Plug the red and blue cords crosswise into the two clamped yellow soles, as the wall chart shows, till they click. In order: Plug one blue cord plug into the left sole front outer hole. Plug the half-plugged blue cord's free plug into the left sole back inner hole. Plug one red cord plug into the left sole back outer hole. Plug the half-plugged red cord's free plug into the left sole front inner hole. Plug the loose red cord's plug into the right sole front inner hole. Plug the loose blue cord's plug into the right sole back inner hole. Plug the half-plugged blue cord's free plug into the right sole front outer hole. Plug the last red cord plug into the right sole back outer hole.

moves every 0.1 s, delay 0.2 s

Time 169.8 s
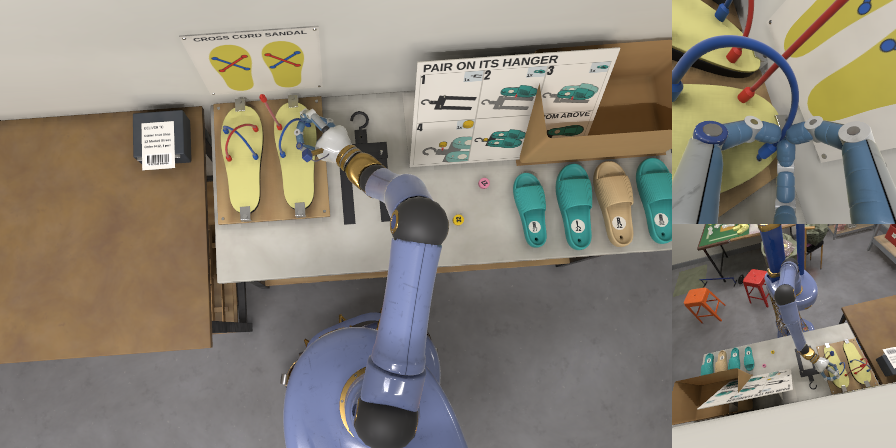C580 R476831372433529569558462572004t500488633i509506633m495505631e531742291

R505502500500498493500i495496497m500498499
R503504500500499496500t500504498i496497498m499498500
R501506500500500498500m499499500
R500507500t500503498m499499501
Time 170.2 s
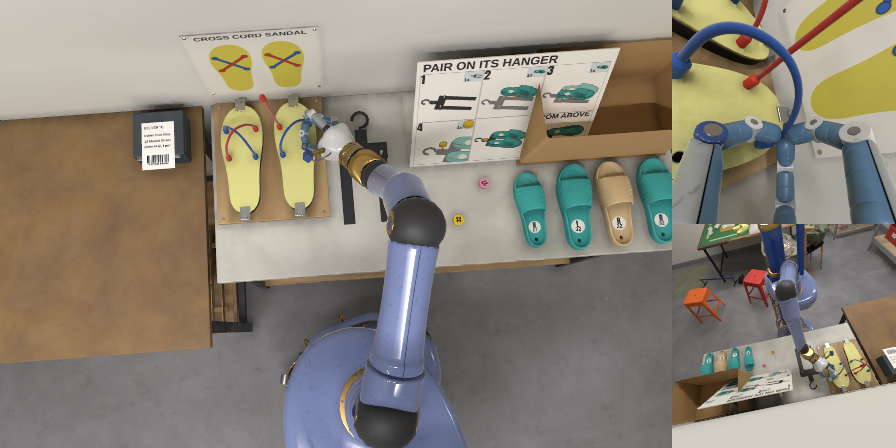C580 R479831372435537567550455574004t500488634i509506632m495504630e529738290

R501508500i497497499m498499501
R501509500i497497499m498499501
R501510500
R501510500i496497498m497499501
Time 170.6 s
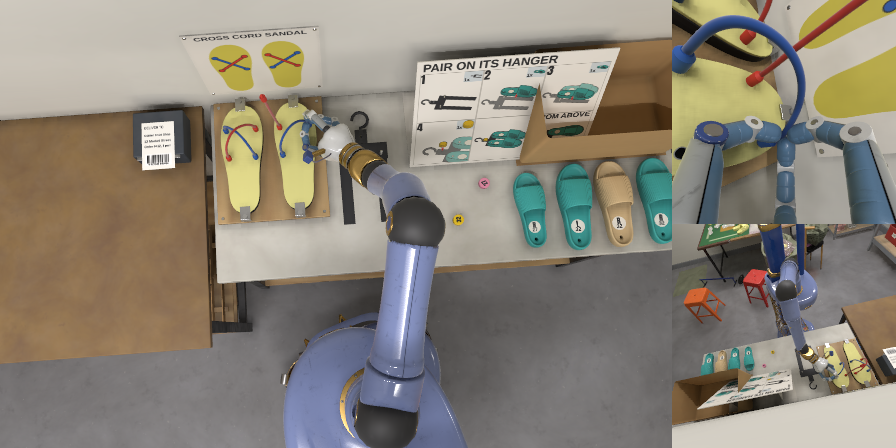C580 R479832372436537567550454573004t500488634i510507633m496505631e529738291

R501511500
R500508500
R500508501i494496497m498498501
Rt500503498m498497501
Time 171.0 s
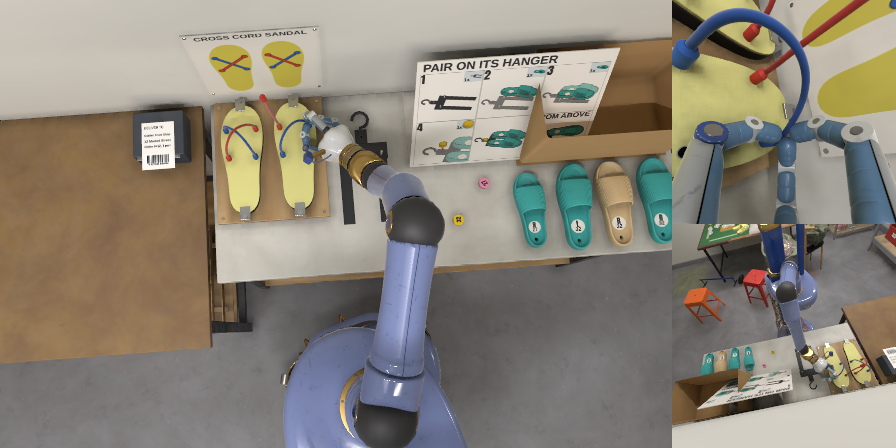C580 R479834372436537567550454573005t500489633i512508634m496506630e529740291

R500506501i493495496m499497501
R500503501t500504497i492495495m499496500
R500499501
R500499501m499497500
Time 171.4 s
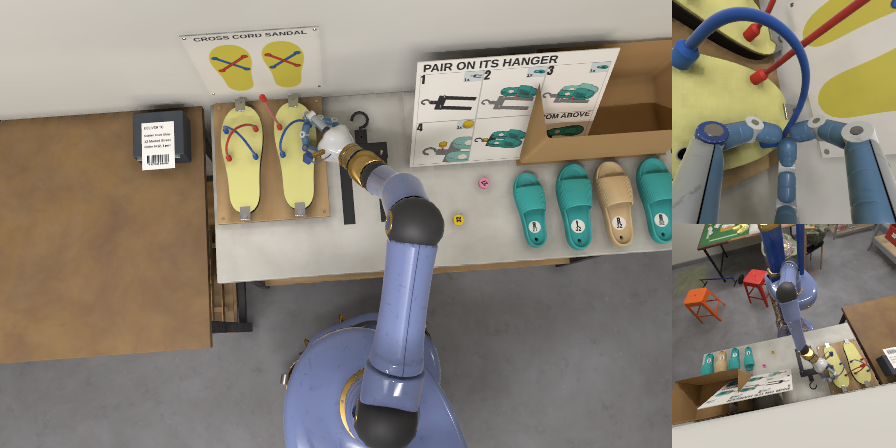C580 R478834372436537567550454573005t500489633i512507634m496506630e529740291

Ri492495496
Rm500497500
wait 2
R499500501t500500498i496497497m496500501
R499499501t500493499i504502498m488504502
R499499500t500488500i509505499m484507502
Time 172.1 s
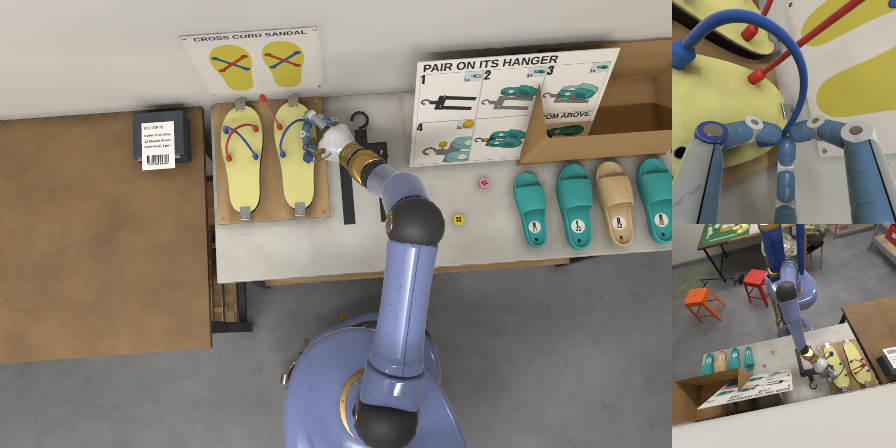C580 R479833372436538567550454574005t500489633i512507634m496505630e529739291

R499499500t500489500i510505500m486507502
Ri510505501
Rt500498500i508503501
Ri502501500m499501500
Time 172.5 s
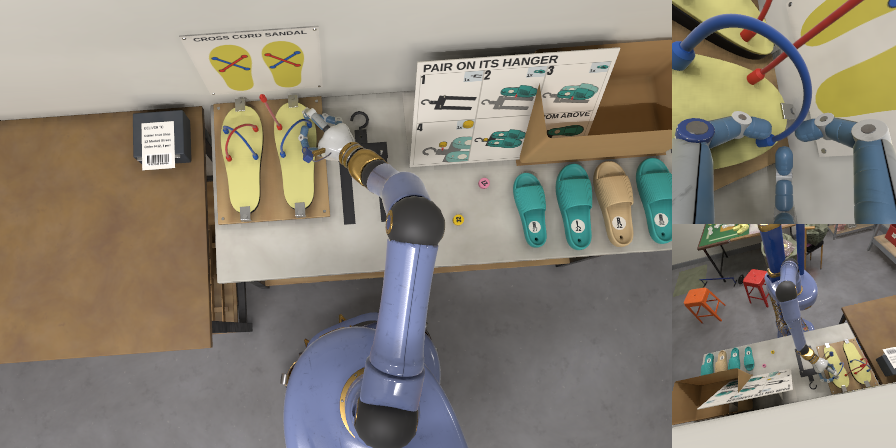C580 R479833372436538567550454574028t500477633i518511632m481511632e529739291

Ri499499500
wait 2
R508494491498501500500
R516487483498502498500
R522476477506502490500
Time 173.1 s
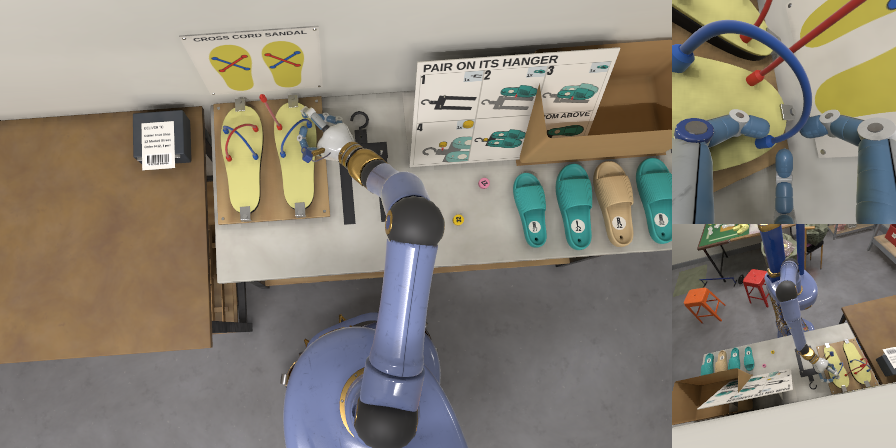C580 R478833372436538567550454574032t500476633i521512632m479512633e529739291

R521468477516501481500e486458482
R515465482523500473500
R507466489527500467500
R500469492527499463500
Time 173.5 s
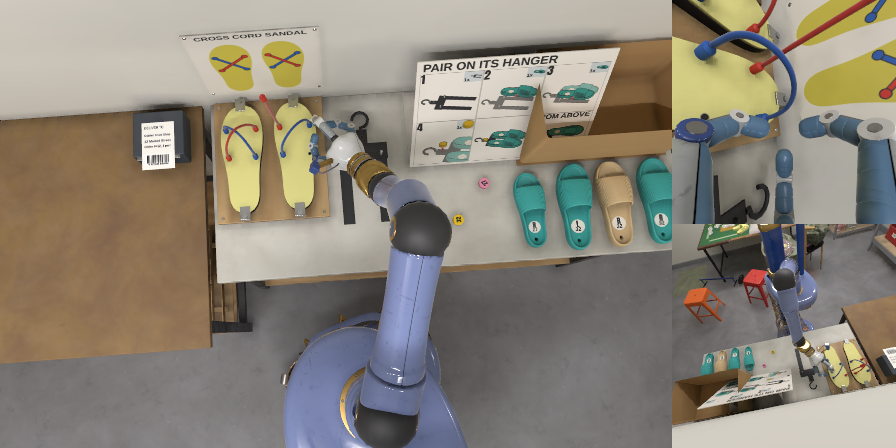C580 R486824364443540572545441568032t500476633i521512632m479512633e528725285

R495473492525498460500
R488478490522497458500
R483483489520497457500
R479488489517497457500
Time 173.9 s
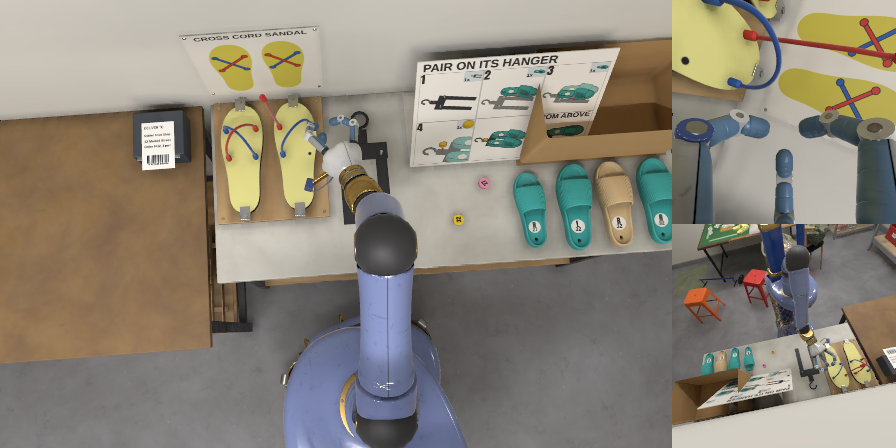C580 R487810360463535586496407536032t500476633i521512632m479512633e507711276

R477492489515496456500
R477493489513496455500
R476493489512497454500
R475493489510498454500
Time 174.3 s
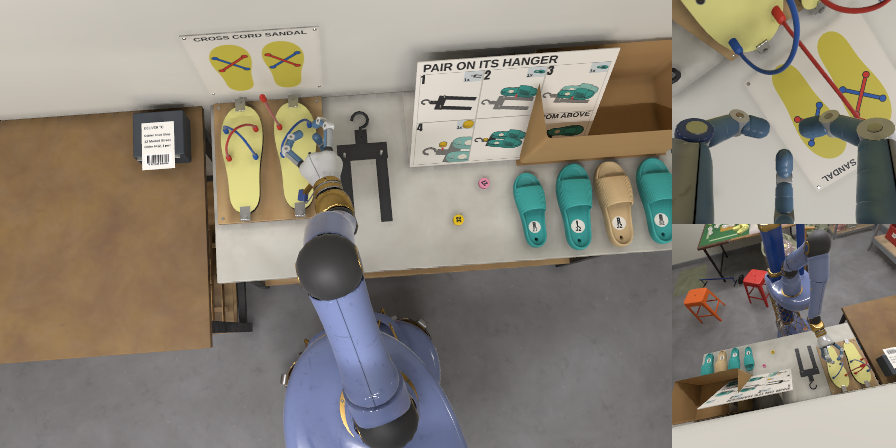C580 R480805356476533591446417515032t500476633i521512632m479512633e492709269

R473494491509498454500
R470497499507500454500
R468501507506502456500
R470504514504504464500
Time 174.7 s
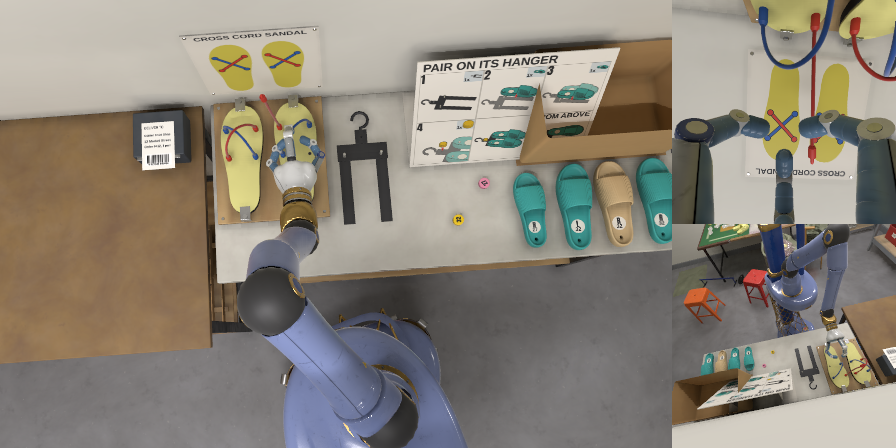C580 R470803352492530595406466502032t500476633i521512632m479512633e471711257

R476505516503505473500
R486504511502504485500
R493502504501502494500
hold
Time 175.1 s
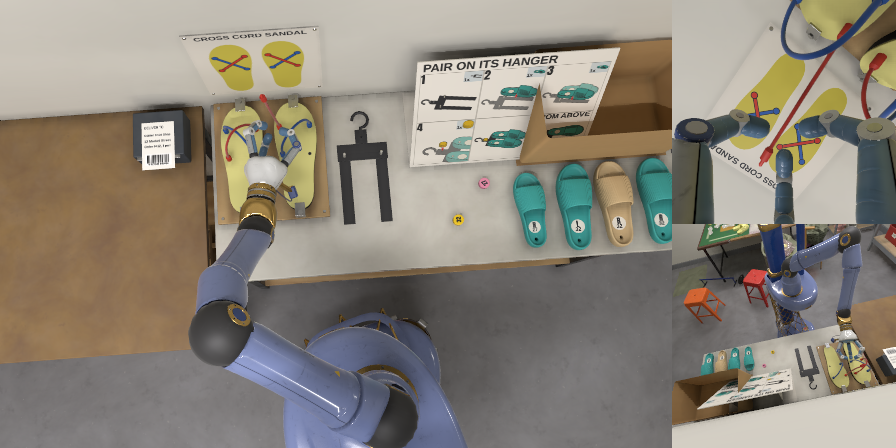C580 R460804357510524597402517506032t500476633i521512632m479512633e452724246

R500500500
R500499501
R499494504503500502500
R497489509506499504500
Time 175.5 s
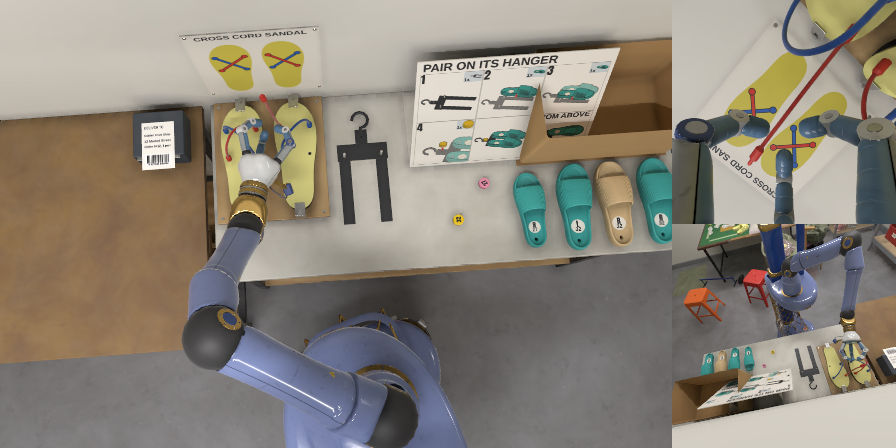C580 R458804358513523597403522507032t500476633i521512632m479512633e450727245

R496487511509498506500
R496487512511498507500
R497489515510498506500
R498491519508499504500
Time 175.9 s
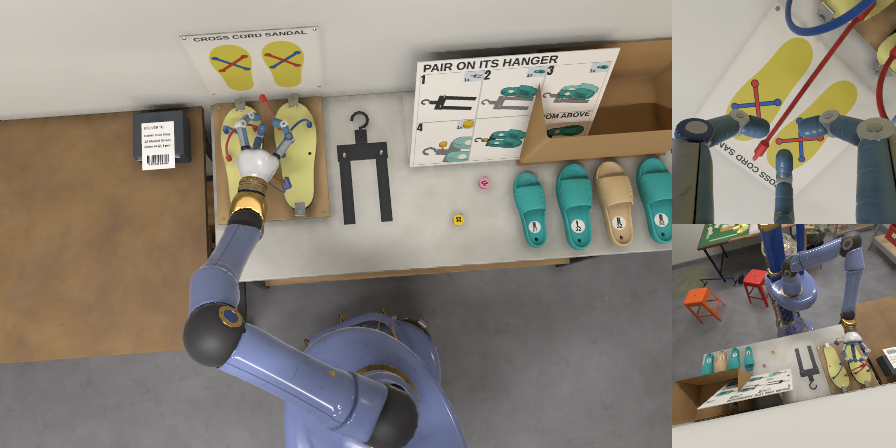C580 R457800361511516598402517508032t500476633i521512632m479512633e450728247

R500494518
R500498514
R501500508
hold
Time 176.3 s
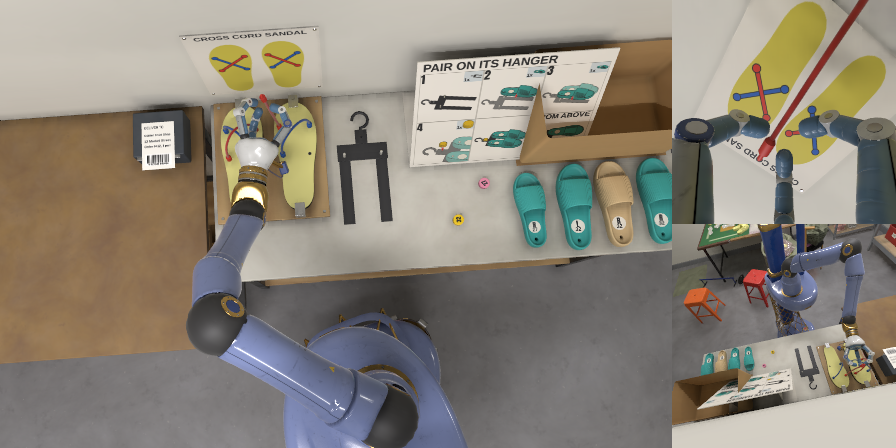C580 R456796368509506599401510508032t500476633i521512632m479512633e450732251

hold
hold
Rt500505500i496498500m504497500
hold
Ri496498500m504497500
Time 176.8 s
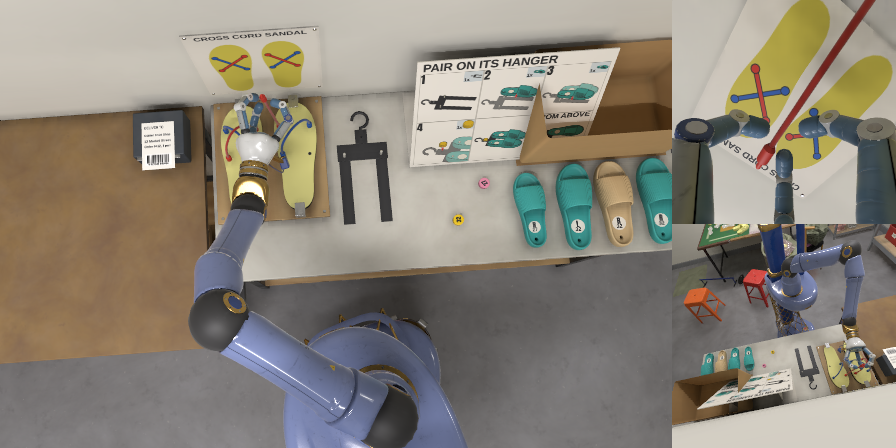C580 R456796370508506599401510508032t500476633i521512632m479512633e451733252

Rt500504500i496498500m504498500
Ri496498500m504498500
Rt500503500i496498500m504498500
Rt500504500i496497500m504497500
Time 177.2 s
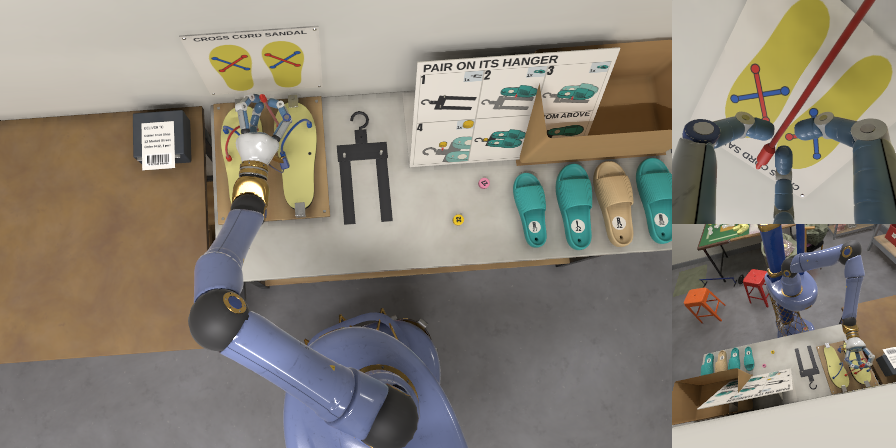C580 R456796370508506599401510508022t500481633i517510632m484509633e451733252

Rt500504500i496497500m504497500
Rt500504500i496497500m504498500
Rt500501499i499499499m501499499
Rt500504497i495498497m504497497
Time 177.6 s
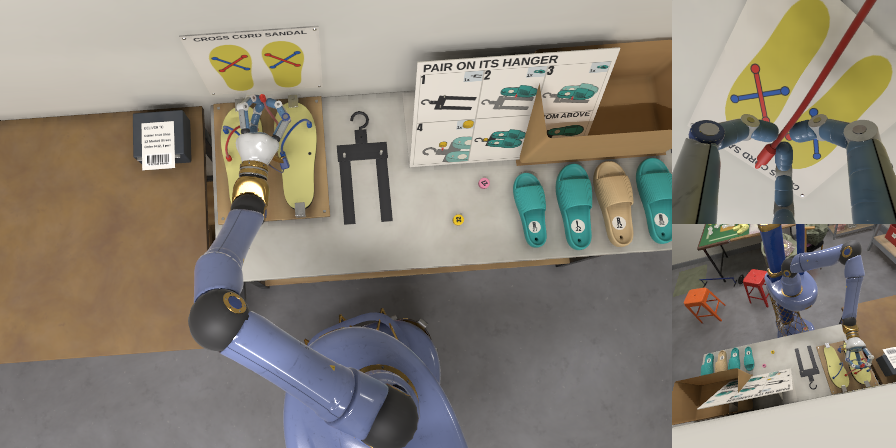C580 R456796370508506599401510508012t500486633i512507633m488507633e451733252

hold
Rt500503498
hold
hold
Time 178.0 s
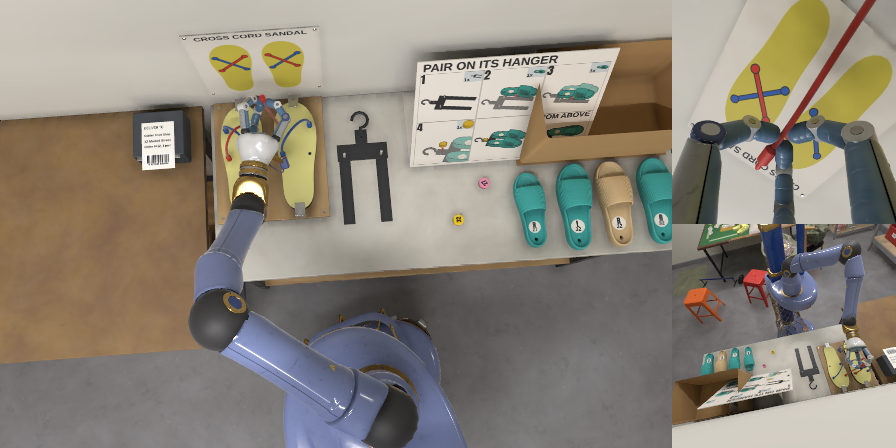C580 R456796370508506599401510508008t500487632i511507632m490506632e451733252

hold
R504499497500500507500
R508499493500499515500
R512499491500499521500
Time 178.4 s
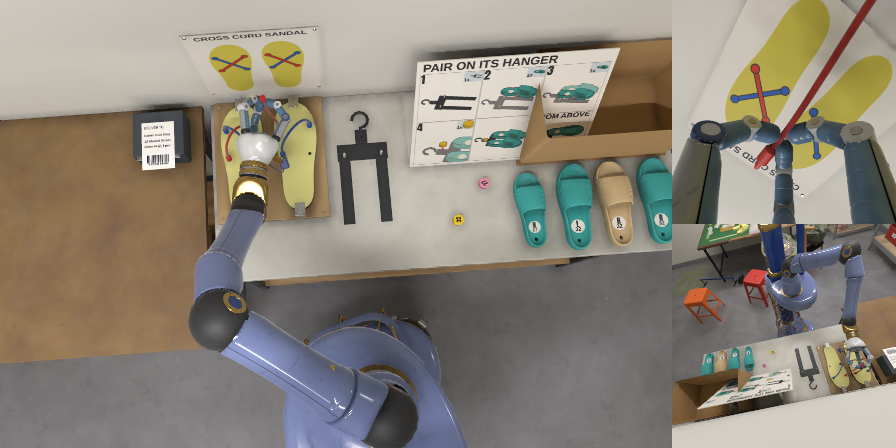C580 R456796370508506599401509508008t500487632i510507632m490505632e451733252

R515500490500500525500i497497498
R516502489499500529500
R517503488499500531500t500504498i496497497m504498497
R517504488499501531500i495497497m505497497
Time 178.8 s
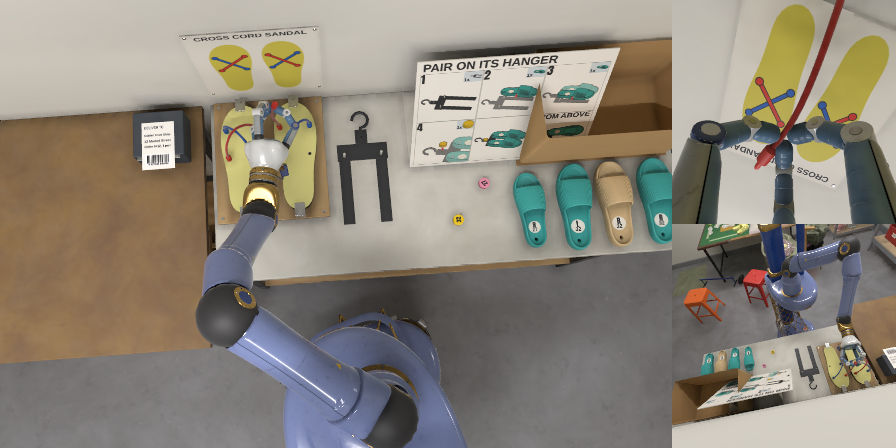C580 R461796366506508600403477507008t500487632i510506632m490505632e455727254

R517506489498501531500t500505497i495497496
R516508490498501532500i494496496m506496496
R515509490498501532500t500506497i494496496m506496496
R514510491498501531500
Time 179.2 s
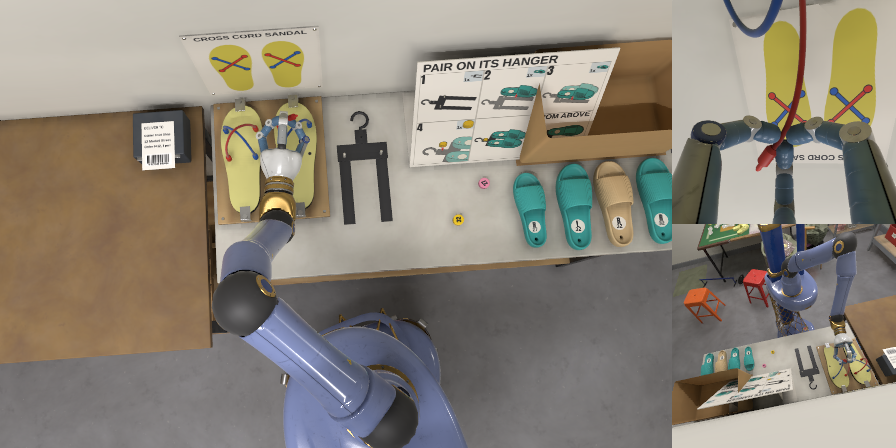C580 R468799361502512599423437509007t500487632i509506632m491506632e462721258

R513511492497502531500m506496496
R513513493497502531500
R511514494497502531500
R510515496496502531500m506495496
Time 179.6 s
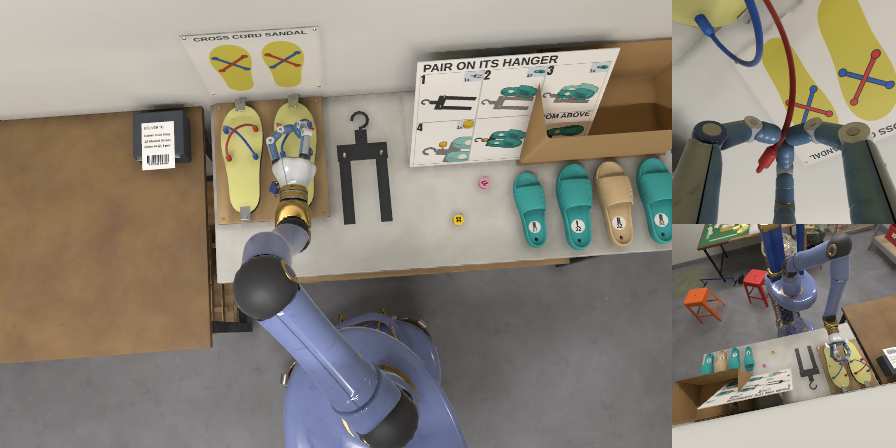C580 R474803357499515599459410513005t500488632i508506632m492506631e470719264

R509515497496502531500
R507516498496503531500
R505516498496503531500
R504517500495503531500
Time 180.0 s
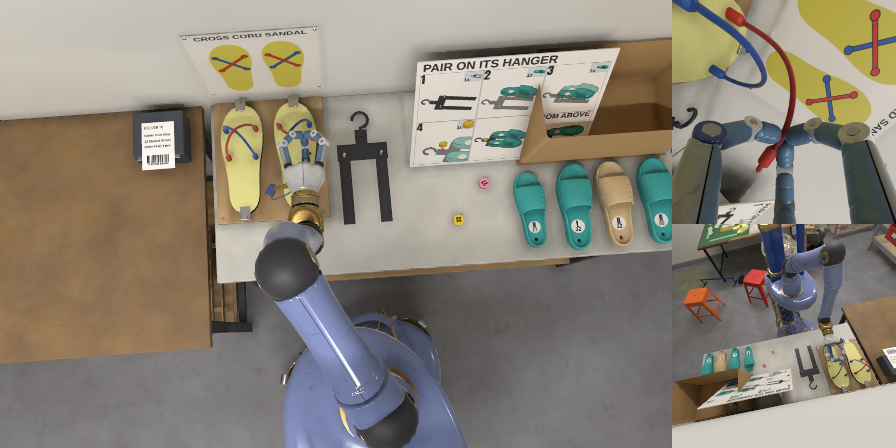C580 R478810355495518598503402518005t500488632i508506632m492506631e478720271

R504517501495503531500
R502517502495504531500
R500518503495504531500
R498517504494504531500
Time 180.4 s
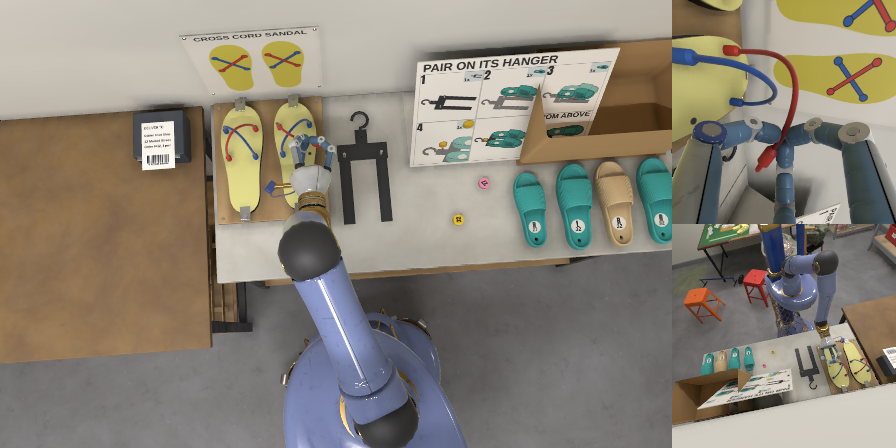C580 R479817355491521597547415523005t500488632i508506632m492506631e486723278

R498516505494504530500
R497514506494504527500
R496513506495504524500
R496510505496503520500
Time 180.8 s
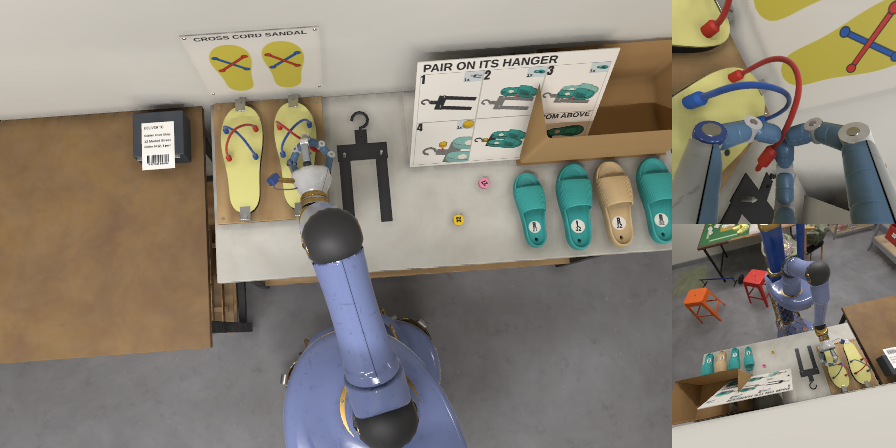C580 R479824357488524596580445524005t500488632i508506632m492505631e495728284

R496508504497502515500
R497504502498501508500m505496497
R499501501499500503500t500503498i498497498m503497498
R500500500i498498499m502498499
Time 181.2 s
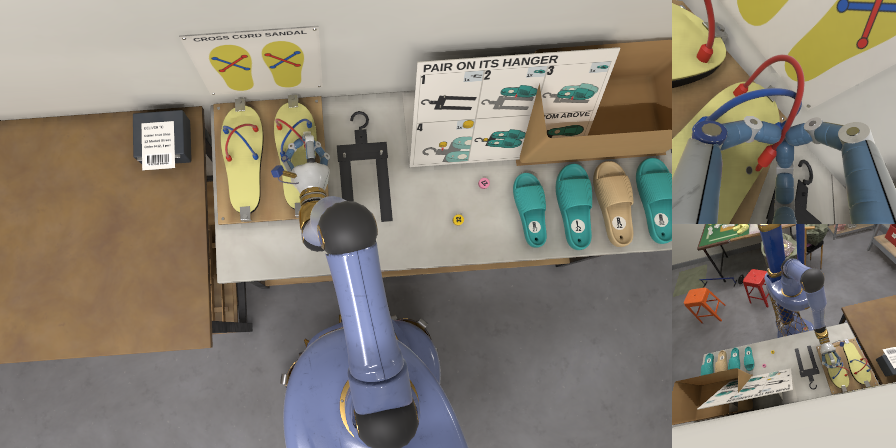C580 R477828359486526596593469522005t500488632i508506632m492506632e501732287

hold
hold
R499502498
R499504497
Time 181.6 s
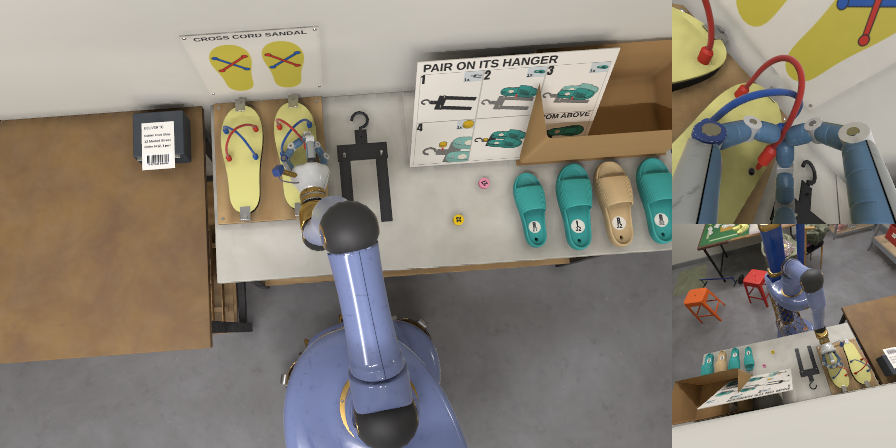C580 R477828359485526595593471523006t500487633i508506632m492506632e502733288

R499505498
R501504500
R502503501
R502503501
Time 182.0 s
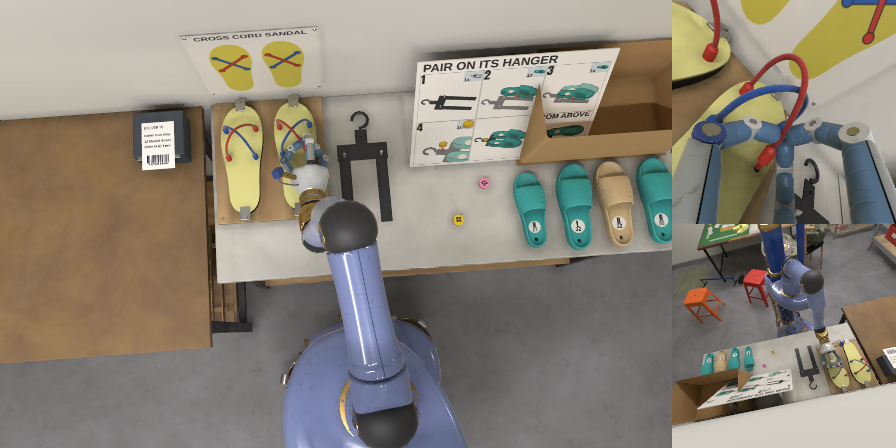C580 R477830359485526595593471523006t500487633i508506632m492506632e501734288

R501504501
R501504501
hold
Rt500504498i497497498m503497498
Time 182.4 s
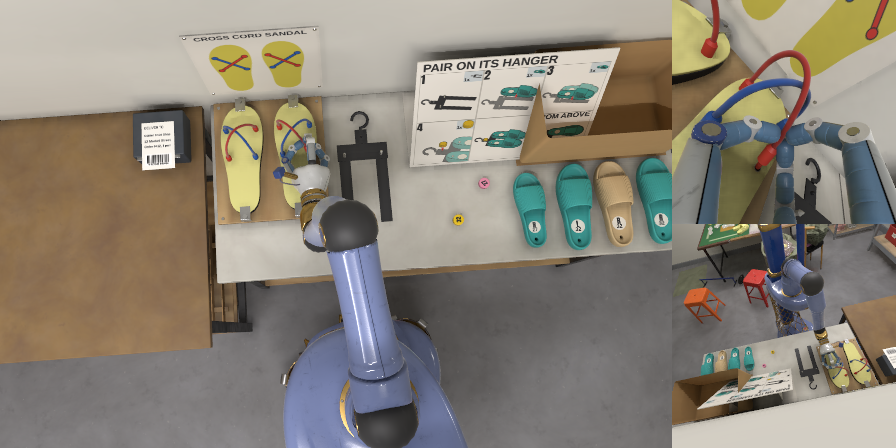C580 R477831359485526595593471522006t500487633i508506632m492506632e501735289

Rt500505497i497497497m504496497
Ri496496497
R501501499499500499500t500506497i495496496m506495496
R502501497498499496500t500506496i494495495m506495495
R503501494497498493500
R504501492496497490500t500506496
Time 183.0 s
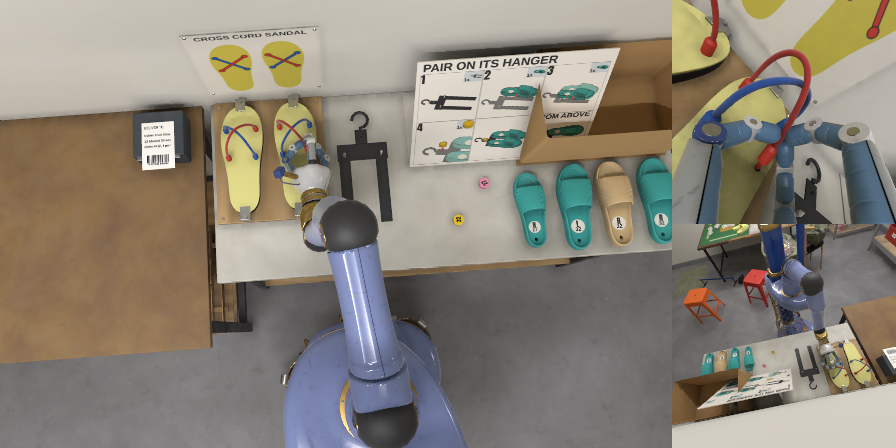C580 R477831359485526595593470523005t500488633i508506632m492506632e501735289

R505501491495496488500
R504502492495496489500i494495496
R503502494496497491500
R502503496497499494500m506495495
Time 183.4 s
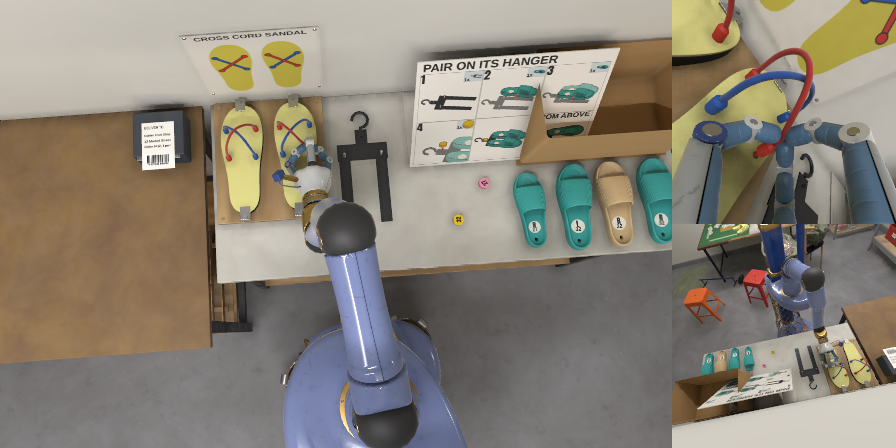C580 R479831357485533593587460528005t500488633i508506631m492505632e500731287

R502505498
R502506499
R501507499
R501508499
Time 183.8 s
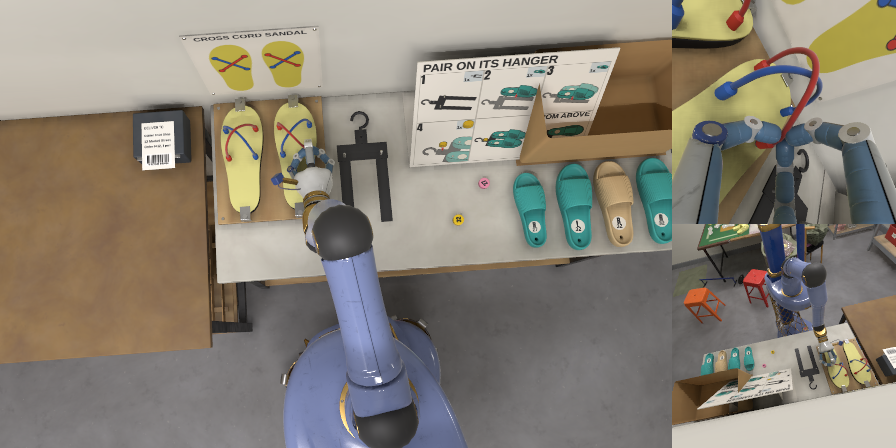C580 R479832355486537592583454532004t500488633i508506631m493505632e499729285

R501509499
R501510499
R501510499t500504497i495496497m503496497
R501509500t500503498i496496498m502496498
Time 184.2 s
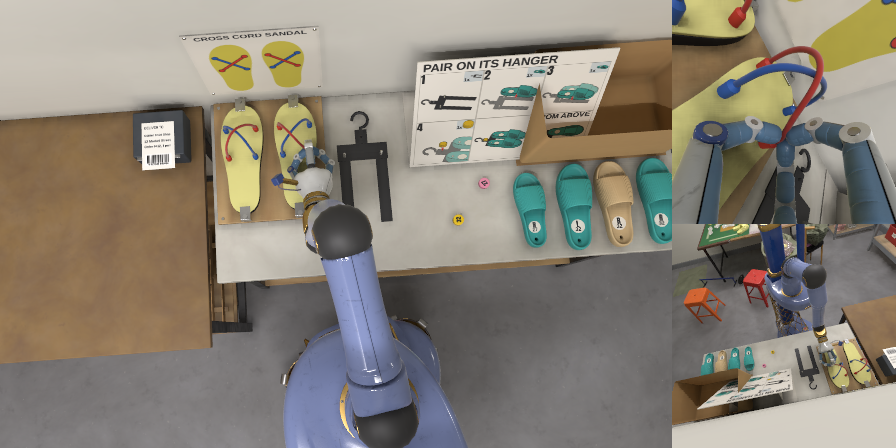C580 R479833355486537592583454532004t500489633i509506631m494506632e499730286

hold
R501506500m501496498
R501505501t500504498i495495497m502496498
R501501501t500505497i494495496m502495497
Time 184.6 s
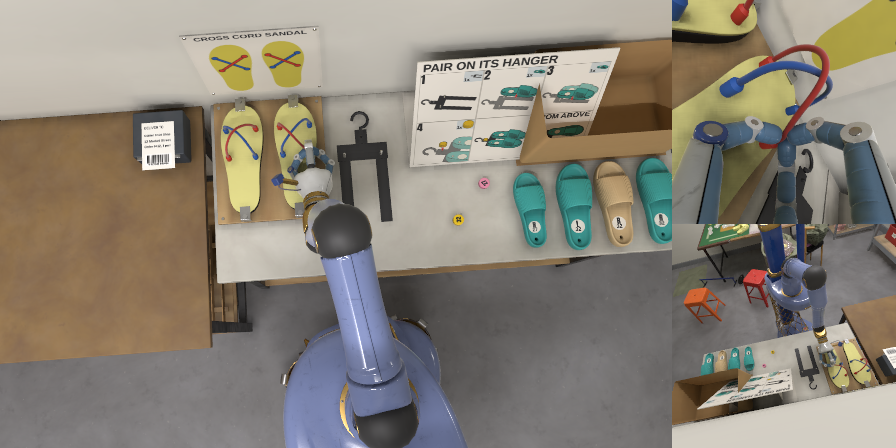C580 R479834355486537592583454532004t500489632i509507632m495506631e499731286

R501497500i493494496m503495497
R501498500
Rm504495496
R500500500t500506496
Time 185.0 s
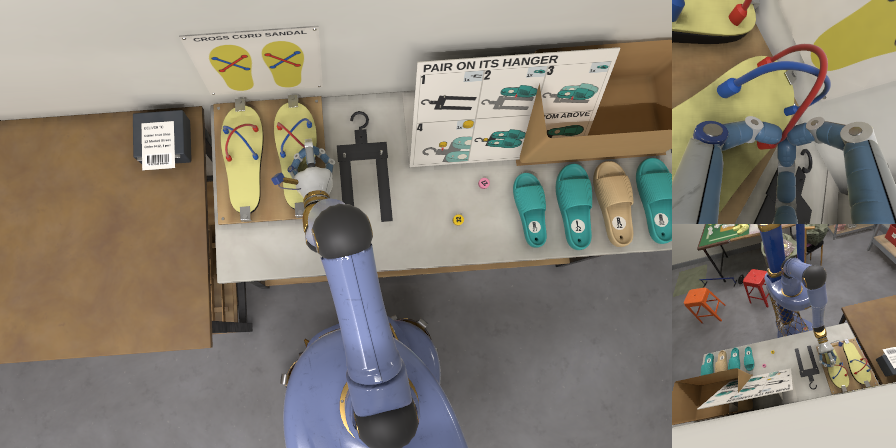C580 R479833355486538592583454532004t500489633i509507632m495506631e499730286

Rm503496496
Rt500505497i494495496m503496497
R500499500t500501498i498497498m498498499
R500498500t500493499i506502500m490503501
Rt500488500i511505501m485506501
R500499500t500489500i513506502m486507502
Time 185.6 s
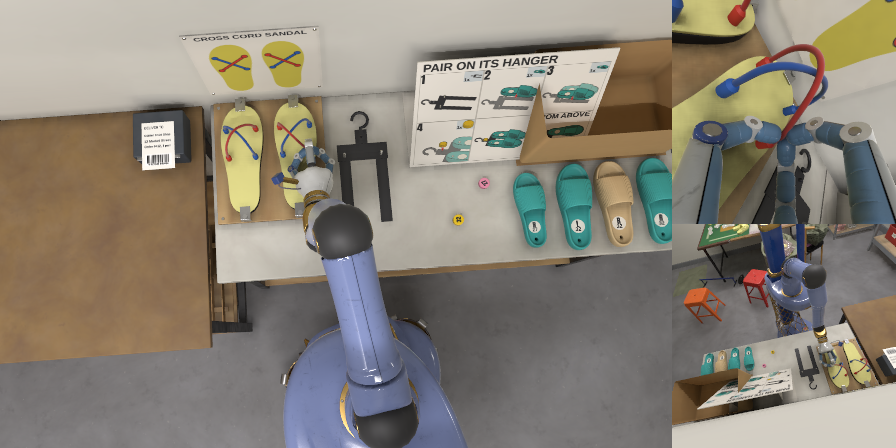C580 R479833355486538592583454532005t500487633i509507631m495505631e499730286

Ri512505502
R500499500t500498500
Ri501500500
hold
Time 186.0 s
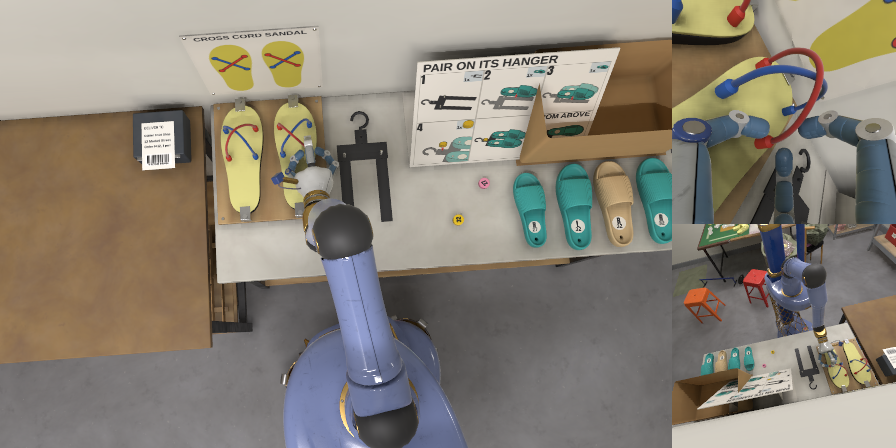C580 R479833355486538591583454532032t500476633i522512633m480512633e499729286

hold
hold
R501493493t500495500i504502500m495503500
R503486485t500491501i507504501m492504501
R504478476m493504501
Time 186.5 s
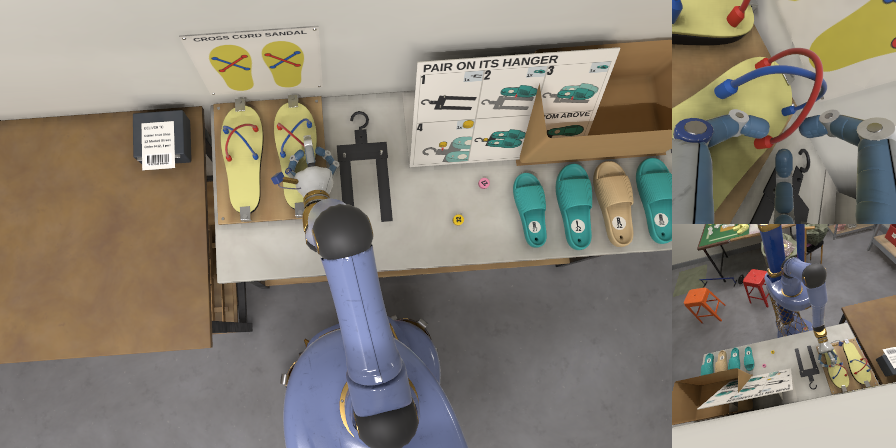C580 R479832355486538591583454532033t500476633i522512633m479512633e499729286

R505472472
R504465472
R504460475
R504458479
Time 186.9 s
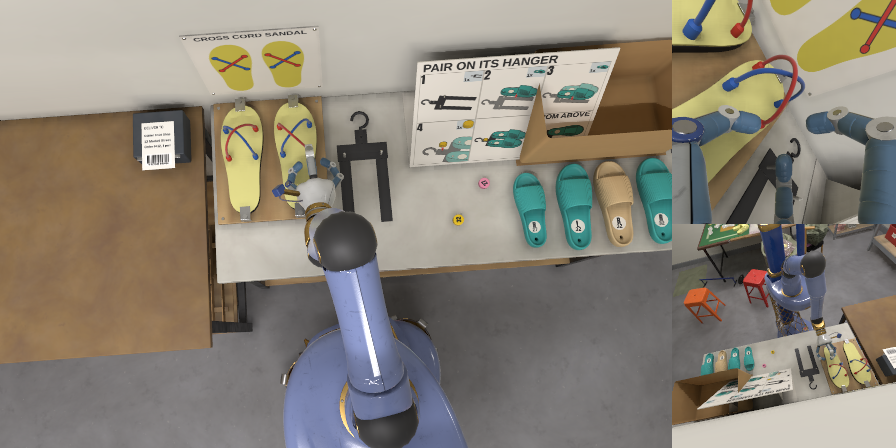C580 R481822345486538591583454532049t500467634i528516634m472516634e500720281

R503459483
R502465487
R501473490
R501485494
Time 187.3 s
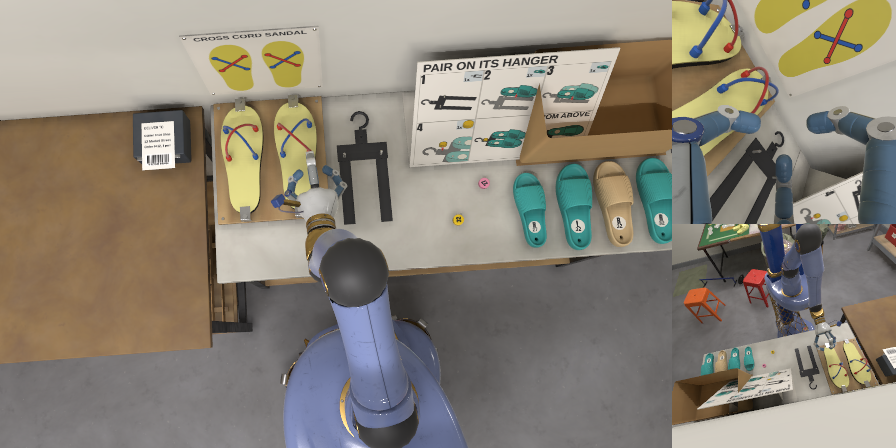C580 R482805337486538591583454532050t500467634i528516634m472516634e503704268

hold
hold
hold
hold
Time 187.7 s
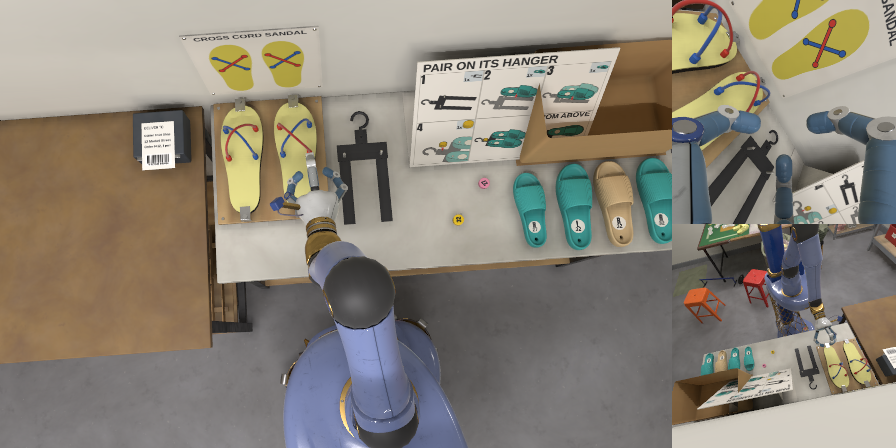C580 R483800334486538591583454532050t500467634i528516634m472516634e504697261

hold
hold
hold
hold
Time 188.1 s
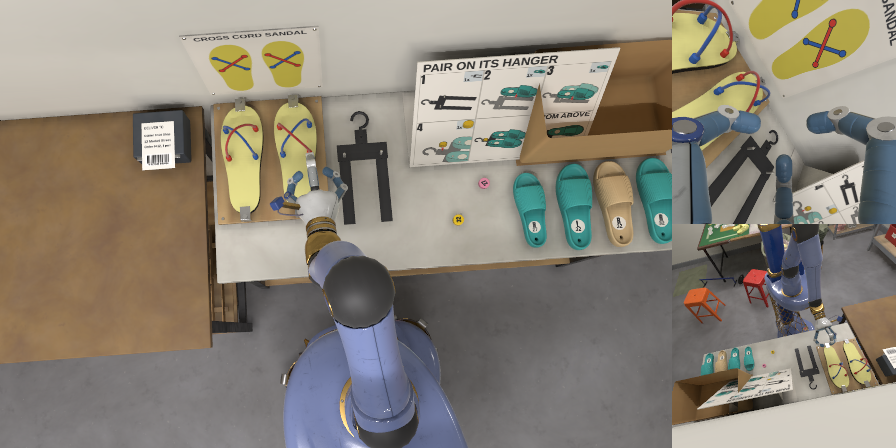C580 R483800334486538591583454532050t500467634i528516634m472516634e504698261

hold
hold
hold
hold
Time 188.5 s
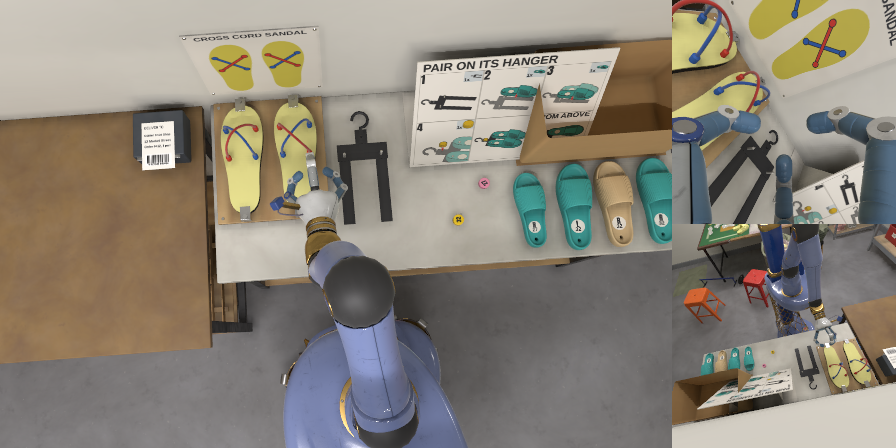C580 R483800334486538591583454532050t500467634i528516634m472516634e504698261

done
